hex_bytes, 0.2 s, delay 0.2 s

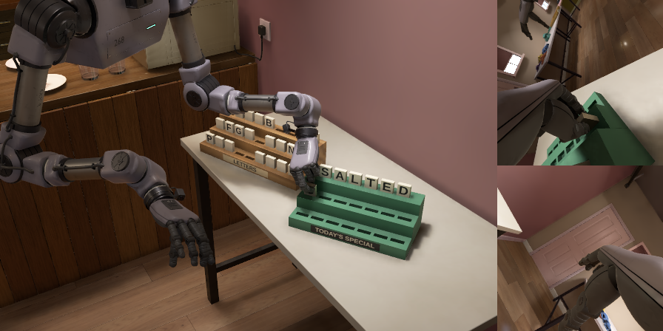R -153 751 867, 10 79 -60, 69 -49 -53, 96, tips 15 -12 123, 26 105 124, 5 106 125, -16 106 122, -40 102 103. L 140 866 1305, 34 93 -12, 48 -6 87, 8, tips 15 -35 125, 21 -57 126, 5 -58 125, -12 -43 56, -28 -40 51. Base. Camera 965, -2 52 86, 100 4 0

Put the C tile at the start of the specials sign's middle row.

800800800800800800000800800800800800800800800800800800800800800800800800800800800800E397FE80E801800800800800800800800800800800800800800800800
